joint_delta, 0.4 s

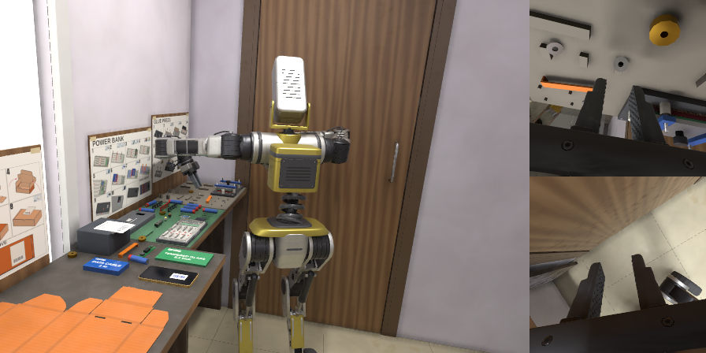R joints 96 31 -96 123 -103 101 -46, 384 -125 124, 28 -27 -92, -68 -74 1, 31. L joints 76 60 -85 74 -65 87 -101, 453 323 55, -19 -46 -87, 92 -39 0, 26. Torso joints 366. Base. Camera -1261 397 515, 95 -23 -23, -22 -97 7

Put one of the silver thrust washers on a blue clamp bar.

L495499498497496495496500
